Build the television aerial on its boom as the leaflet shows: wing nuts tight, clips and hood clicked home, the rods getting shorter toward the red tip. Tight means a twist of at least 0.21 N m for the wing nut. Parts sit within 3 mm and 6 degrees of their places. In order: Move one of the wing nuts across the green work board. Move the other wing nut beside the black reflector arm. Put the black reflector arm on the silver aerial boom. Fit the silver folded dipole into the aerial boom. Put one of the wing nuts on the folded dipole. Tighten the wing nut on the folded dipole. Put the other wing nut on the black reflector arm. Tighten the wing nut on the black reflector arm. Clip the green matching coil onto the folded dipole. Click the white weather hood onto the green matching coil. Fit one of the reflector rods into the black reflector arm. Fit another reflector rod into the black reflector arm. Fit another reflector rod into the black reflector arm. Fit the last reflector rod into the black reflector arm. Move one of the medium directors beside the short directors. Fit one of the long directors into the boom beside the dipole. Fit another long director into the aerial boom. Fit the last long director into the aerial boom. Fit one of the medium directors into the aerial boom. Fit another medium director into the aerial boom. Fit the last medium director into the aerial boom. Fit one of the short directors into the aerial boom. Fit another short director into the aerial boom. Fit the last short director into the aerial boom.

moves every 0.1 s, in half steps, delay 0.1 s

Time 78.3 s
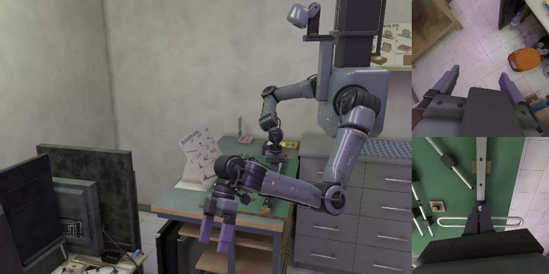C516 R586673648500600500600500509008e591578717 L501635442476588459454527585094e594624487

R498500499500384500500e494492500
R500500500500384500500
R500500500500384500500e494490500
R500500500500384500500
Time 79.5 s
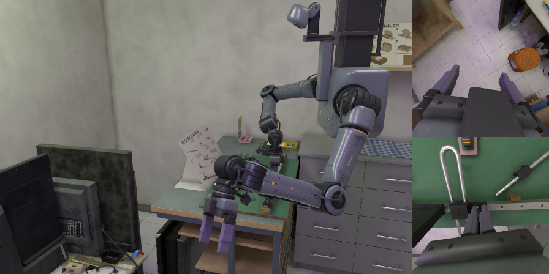C516 R586675648500600500529500596008e590577716 L501635442476588459454527585094e594623487

R500500500500608500500
R500500500500608500500
R500500500500608500500e503504499
R500500500500608500500
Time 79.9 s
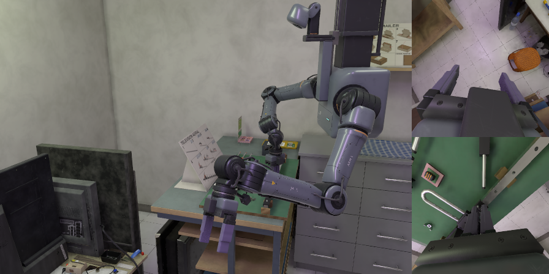C516 R586675648500600500590500543008e592579717 L501635442476588459454526585094e594624487

R500500500500608500500
R500500500500608500500
R500500500500608500500
R500500500501610498500e499504497
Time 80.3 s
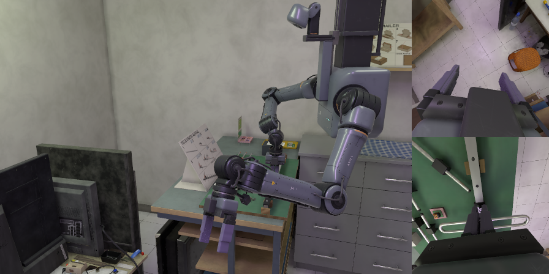C516 R586675648500600500593500463009e593581717 L501635442476588459454527585094e594623487

R500500500501610498500
R498500499500608500500
R498500499499608502500
R500498500500598500500e504502501
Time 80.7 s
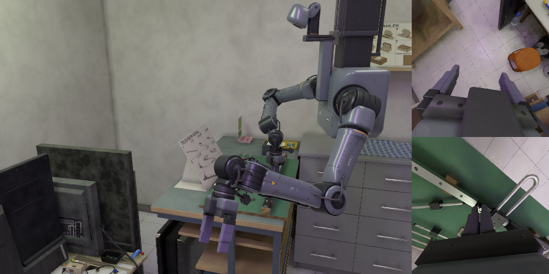C516 R586675648500600500534500406008e593582717 L501635442476588459454527585094e594624487

R500490500500540500500
R498482499500474500500
R500486500500426500500e489480500
R500496500500396500500e482472497
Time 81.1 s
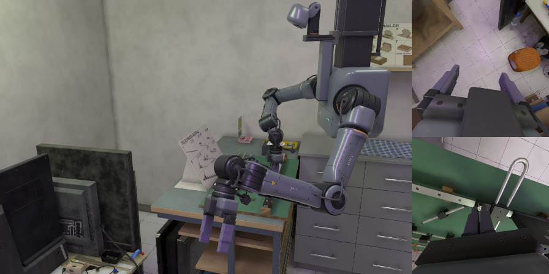C516 R586673648500600500522500403008e594582717 L501635442476588459454527585094e594623487

R500500500500384500500
R500500500500384500500
R502500501500384500500e493488497
R502500501500384500500
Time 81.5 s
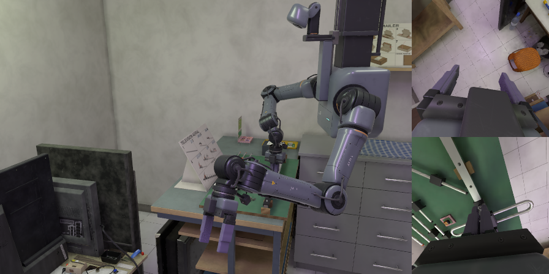C516 R586673648500600500589500455008e591578717 L501635442476588459454527585094e594623487

R498498499500384500500
R501500498500384500500
R500500500500382500500e493492495
R500500500500382500500
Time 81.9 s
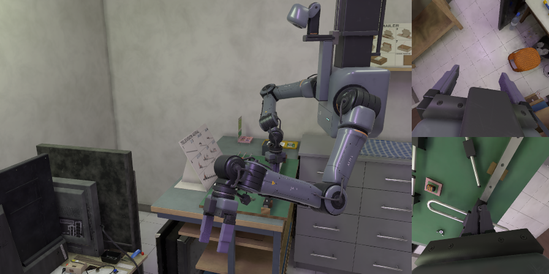C516 R586673648500600500591500541008e590576716 L501635442476588459454527585094e594623487

R499500502500384500500
R500500500500384500500e493490497
R500500500500384500500
R500502500500392500500
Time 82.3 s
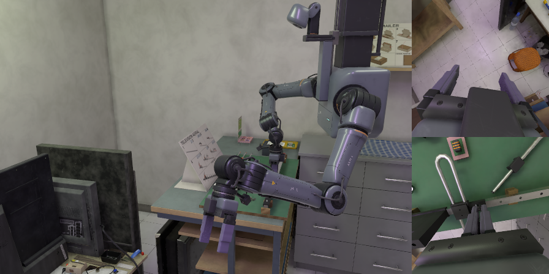C516 R586673648500600500514500599008e588574715 L501635442476588459454527585094e594624487

R500512500500434500500
R500518500500484500500
R500512500500542500500e502506501
R500504500500588500500e504506501
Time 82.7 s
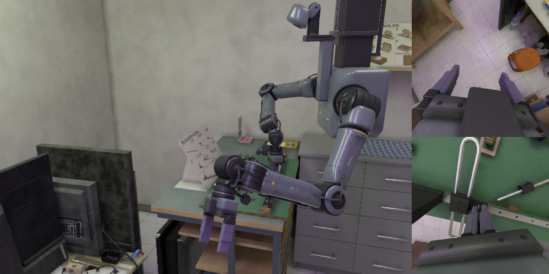C516 R586675648500600500491500600008e588575715 L501635442476588459454527585094e594624487

R500500500500606500500
R500500500500608500500
R500500500500608500500e506506502
R500500500500608500500
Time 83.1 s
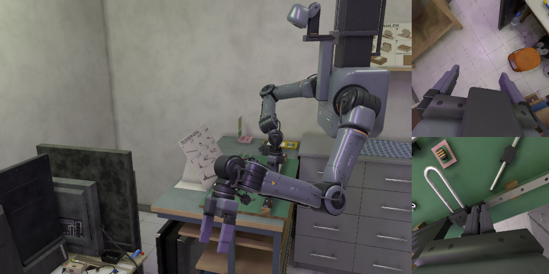C516 R586676648500600500564500576008e589577716 L501635442476588459454526585094e594623487

R500500500500610500500
R500500500500610500500
R500500500500608500500e503504499
R500500500500608500500
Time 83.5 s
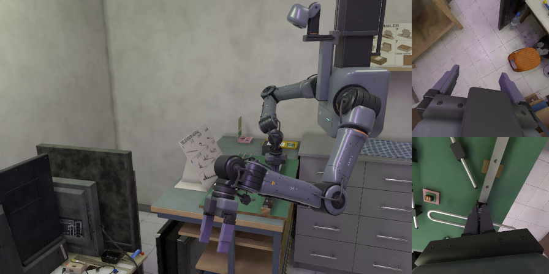C516 R586676648500600500600500503008e591578716 L501635442476588459454526585094e594623487

R500500500500608500500
R500500500500608500500
R498500499500608500500e501506496
R498500499500610500500
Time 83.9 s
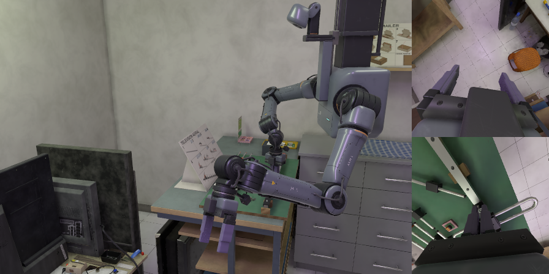C516 R586676648500600500570500428008e592580717 L501635442476588459454527585094e594624487

R498500499500610500500
R500502500500600500500
R500502500500562500500e500500500
R500500500
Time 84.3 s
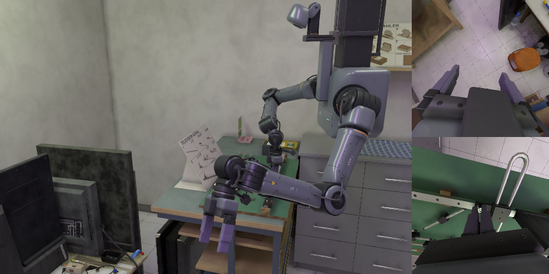C516 R586676648500600500498500400008e593581717 L501635442476588459454527585094e594623487

R500500500500504500500
hold
hold
R500488500500476500500
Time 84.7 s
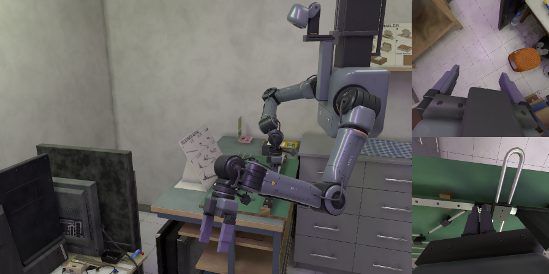C516 R586676648500600500497500400008e593581717 L501635442476588459454527585094e594623487

R500480500500450500500
R500486500500422500500
R499496502500396500500
R500500500500386500500e493490497
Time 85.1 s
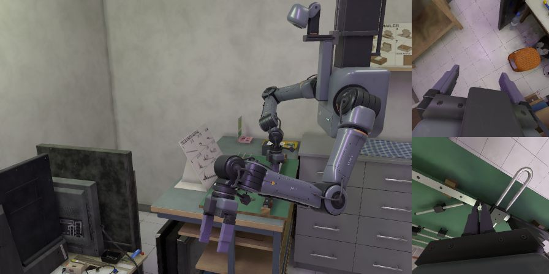C516 R586673648500600500552500414008e593579717 L501635442476588459454527585094e594623487

R500500500500384500500
R500500500500384500500
R500500500500384500500
R500500500500384500500e493490497
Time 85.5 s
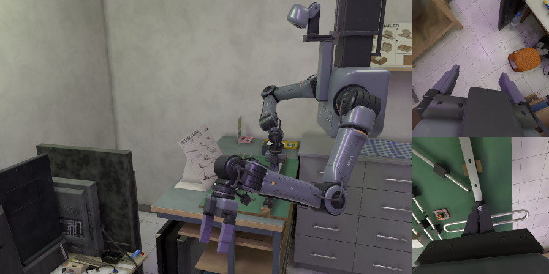C516 R586673648500600500597500476008e592578717 L501635442476588459454527585094e594624487

R500500500500384500500
R500500500500382500500
R500500500500382500500e493490497
R500500500500384500500
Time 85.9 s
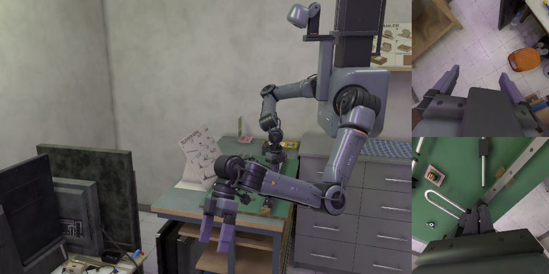C516 R586673648500600500579500561008e590577716 L501635442476588459454527585094e594623487

R500500500500384500500
R500502500500384500500
R500504500500392500500e493492497
R500510500500434500500
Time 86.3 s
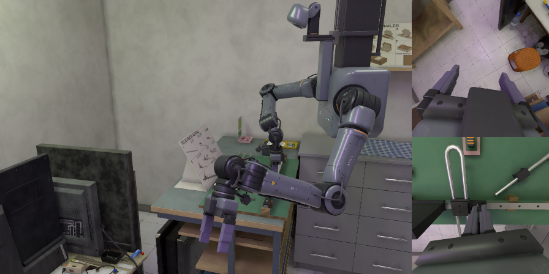C516 R586673648500600500503500600008e589575716 L501635442476588459454527585094e594623487

R500516500500486500500
R500512500500542500500
R500504500499586502500
R500500500500606500500e507506505
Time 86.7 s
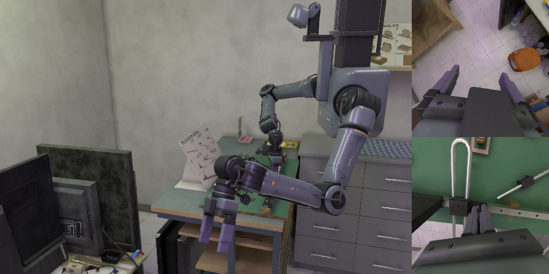C516 R586676648500600500508500600008e588576715 L501635442476588459454527585094e594623487

R500500500500610500500
R500500500500608500500
R500500500500608500500e506508502
R500500500500610500500
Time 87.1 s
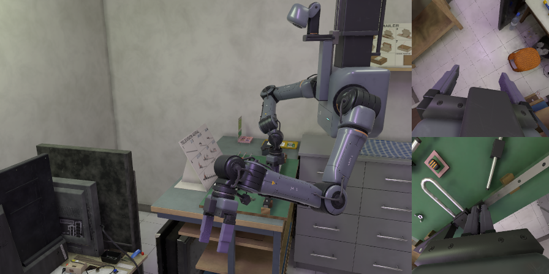C516 R586676648500600500579500561008e590578716 L501635442476588459454526585094e594623487

R500500500500608500500
R500500500500608500500e504504501
R500500500500608500500
R500500500500608500500
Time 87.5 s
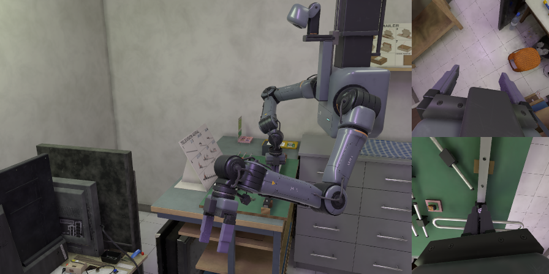C516 R586676648500600500598500483008e592579716 L501635442476588459454527585094e594624487

R500500500500608500500
R500500500500608500500e503504499
R498500499500610500500
R498500499500610500500
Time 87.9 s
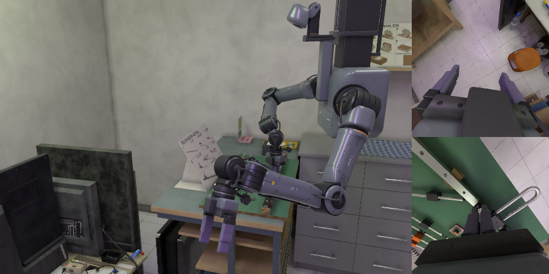C516 R586676648500600500553500415008e593581717 L501635442476588459454527585094e594623487

R500500500500596500500
R500490500500540500500
R500482500500476500500
R500486500500426500500e491484501
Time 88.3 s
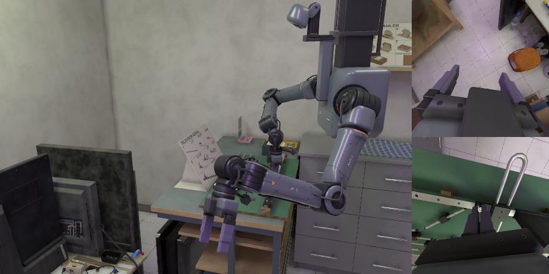C516 R586674648500600500515500401008e594582717 L501635442476588459454527585094e594623487

R500496500500396500500e492486499
R500498500500384500500
R500500500500384500500
R500500500500384500500e494494498
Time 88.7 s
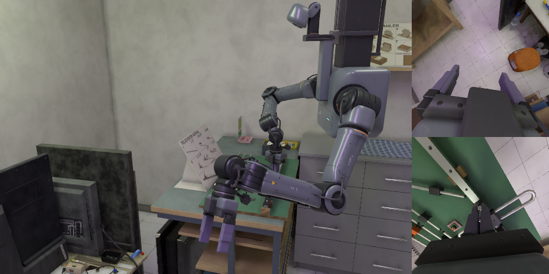C516 R586673648500600500577500436008e592580717 L501635442476588459454527585094e594623487

R500500500500382500500
R500500500500384500500
R500500500500384500500e493490497
R500500500500382500500
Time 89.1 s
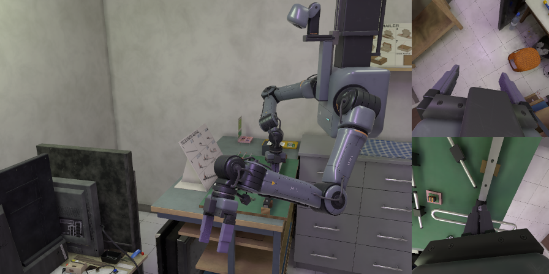C516 R586673648500600500598500520008e592579717 L501635442476588459454527585094e594623487

R500500500500382500500
R500500500500384500500e494490498
R500500500500384500500
R500500500500384500500
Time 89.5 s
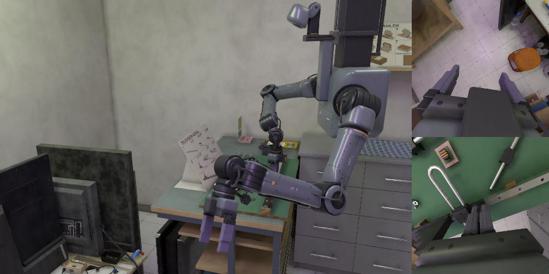C516 R586673648500600500546500589008e590576716 L501634442476588459454527585094e594623487

R500504500500392500500
R500512500500434500500e494498498
R500516500500486500500
R498512499500542500500
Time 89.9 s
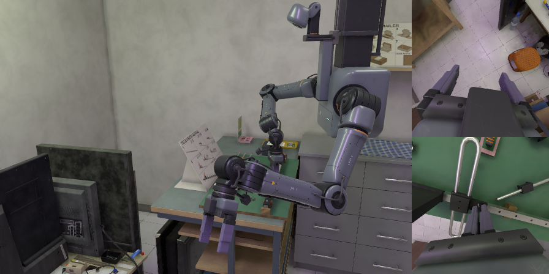C516 R586675648500600500485500599008e589576715 L501635442476588459454527585094e594623487

R500504500500588500500
R500500500500606500500
R500500500500608500500e507506505
R500500500500608500500
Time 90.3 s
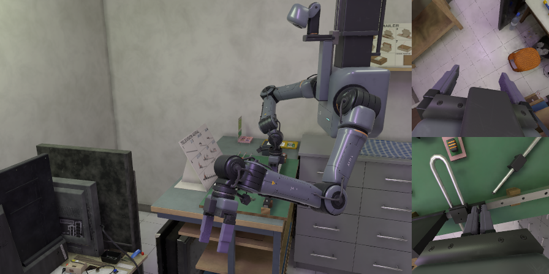C516 R586676648500600500557500582008e591578716 L501635442476588459454527585094e594623487

R500500500500608500500
R500500500500608500500e504504501
R500500500500608500500
R500500500500608500500
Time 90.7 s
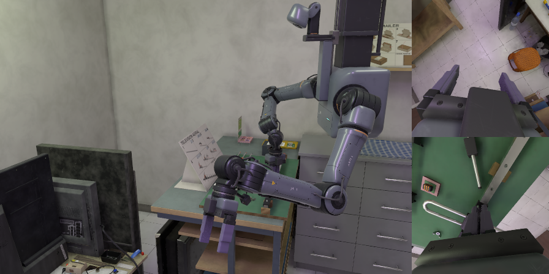C516 R586676648500600500599500514009e592580717 L501635442476588459454526585094e594623487

R500500500500608500500
R500500500500610500500e503504499
R500500500500608500500
R498500499500608500500
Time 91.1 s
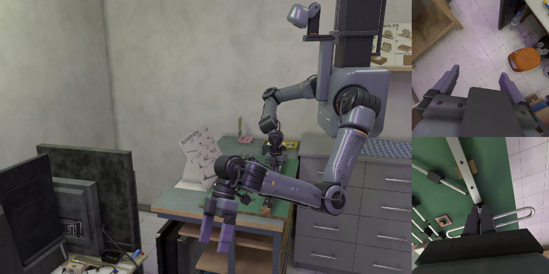C516 R586676648500600500577500436010e593581717 L501635442476588459454526585094e594623487

R498500499500602500500
R498500499500564500500
hold
hold
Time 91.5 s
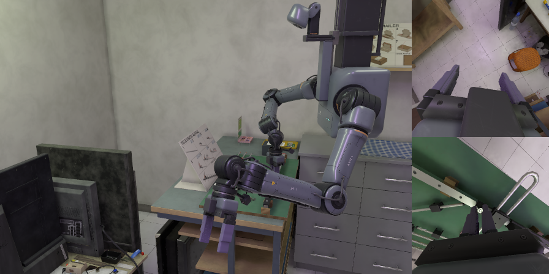C516 R586676648500600500539500408013e594583717 L501635442476588459454527585094e594623487

R500500500500502500496
hold
R500500500500504500500
R498500499500512500500
R498500499500518500500
R498500499500514500500
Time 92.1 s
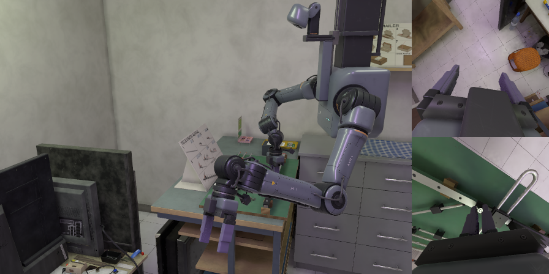C516 R586676648500600500534500406013e594583717 L501635442476588459454527585094e594623487

hold
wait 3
R500500500500502500510
R500500500500502500505
hold
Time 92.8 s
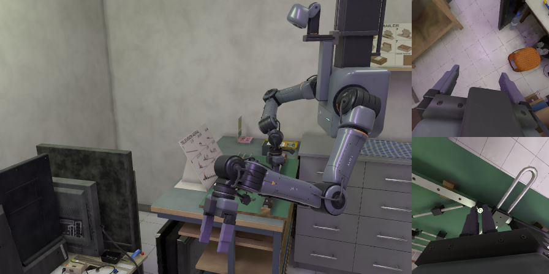C516 R586676648500600500531500405013e594583717 L501635442476588459454527585094e594623487

hold
R500488500e492486499
R500466500e483466500
R496438499500496500500e473442498
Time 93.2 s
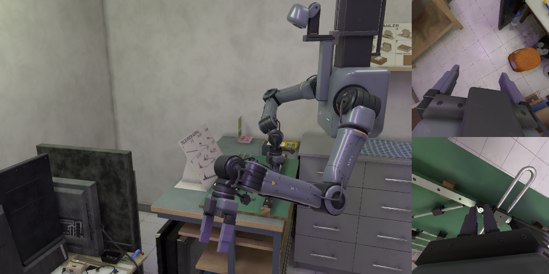C516 R586675648500600500530500405018e593582717 L501635442476588459454527585094e594623487

R494412493500490500500e462414492
R486410482500470500500e449398476
R473430464500442500500e436402456
R465458452501422498500e435430440
